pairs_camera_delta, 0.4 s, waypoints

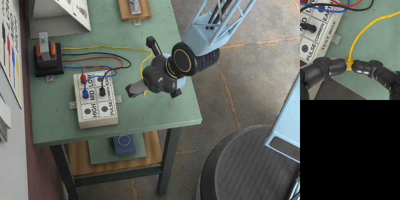R -17 -33 1235, -43 25 87, 80 -33 50, 6, tips 0 -17 157, 30 96 176, 0 12 159, -30 94 176. Camera 1142, 4 -49 -87

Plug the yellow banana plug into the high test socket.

position x=-98 y=+18 z=-42 rotation rx=+28.5 ry=-8.7 rz=+6.4 grip=-6 thumb thumb_x=+0 thumb_y=+13 thumb_z=-8 index index_x=+0 index_y=+0 index_z=+0 middle middle_x=+0 middle_y=-22 middle_z=-14 ring ring_x=+0 ring_y=+0 ring_z=+0
